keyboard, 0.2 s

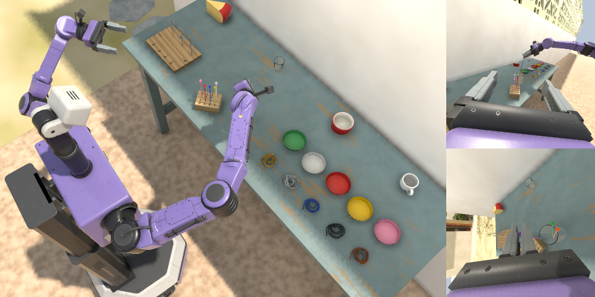R 78 1240 912, 11 57 81, 51 67 -54, 10. L -408 1163 1068, 97 7 -24, -24 6 -97, 94. Camera 1504, -1 89 46, 100 1 0

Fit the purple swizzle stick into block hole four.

R> a40 f2 w10 k3 e4 l3 x10
